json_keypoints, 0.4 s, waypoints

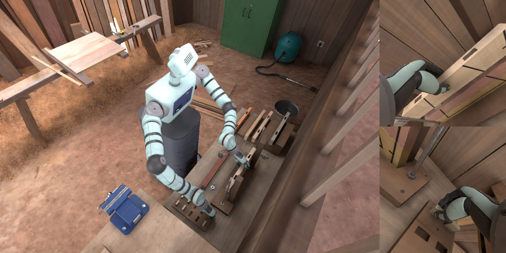R 586 -372 44, 0 0 -100, 100 0 0, 6, tips 13 31 105, 19 50 105, 4 50 106. L 598 -85 199, 15 -1 -99, -99 -8 -14, 17, tips 12 -33 104, 18 -62 105, 4 -64 105. Base. Camera 710 -736 1286, -38 51 -77, 80 60 0
{"right": {"points": [586.3, -371.8, 164.1, 573.1, -371.7, 44.1, 599.5, -371.8, 44.1], "thumb": [12.9, 30.6, 105.2], "index": [18.7, 49.5, 105.4], "middle": [4.1, 49.8, 106.0]}, "left": {"points": [580.5, -83.9, 318.2, 579.5, -86.3, 196.7, 616.4, -83.5, 202.1], "thumb": [11.6, -33.0, 104.3], "index": [17.7, -62.4, 105.4], "middle": [4.1, -63.6, 105.2]}, "base": [0.0, 0.0, 0.000]}

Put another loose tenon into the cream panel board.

{"right": {"points": [586.3, -371.8, 163.9, 576.3, -371.7, 43.9, 596.3, -371.8, 43.9], "thumb": [12.1, 37.9, 102.6], "index": [18.4, 46.4, 104.5], "middle": [3.9, 45.8, 104.7]}, "left": {"points": [581.5, -82.9, 317.7, 587.9, -84.7, 197.4, 610.1, -83.0, 200.6], "thumb": [12.9, -48.9, 97.7], "index": [17.1, -54.7, 103.8], "middle": [4.3, -55.7, 103.0]}}
